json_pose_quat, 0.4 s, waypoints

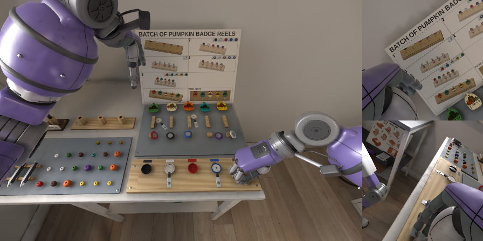R 328 -186 31, -11 -3 -99, -3 100 -3, 9, tips 15 35 124, 23 59 125, 6 59 125, -10 41 59. L 563 125 236, -1 0 -100, -100 0 1, 96, tips 15 12 123, 21 -106 124, 4 -106 125, -13 -107 122. Base. Head 0 50. Camera 177 0 477, 64 0 -77, 0 -100 0
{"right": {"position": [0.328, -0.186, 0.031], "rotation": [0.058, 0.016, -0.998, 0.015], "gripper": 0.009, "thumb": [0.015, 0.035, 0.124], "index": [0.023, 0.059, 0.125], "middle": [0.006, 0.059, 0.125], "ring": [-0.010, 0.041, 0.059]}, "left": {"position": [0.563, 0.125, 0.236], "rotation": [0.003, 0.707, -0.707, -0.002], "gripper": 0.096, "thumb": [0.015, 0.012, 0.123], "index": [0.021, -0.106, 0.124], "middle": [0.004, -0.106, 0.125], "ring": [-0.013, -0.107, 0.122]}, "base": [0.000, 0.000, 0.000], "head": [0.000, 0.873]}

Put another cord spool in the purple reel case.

{"right": {"position": [0.328, -0.187, 0.032], "rotation": [0.060, 0.016, -0.998, 0.017], "gripper": 0.013, "thumb": [0.015, 0.033, 0.124], "index": [0.024, 0.061, 0.125], "middle": [0.006, 0.062, 0.125]}, "head": [0.001, 0.873]}
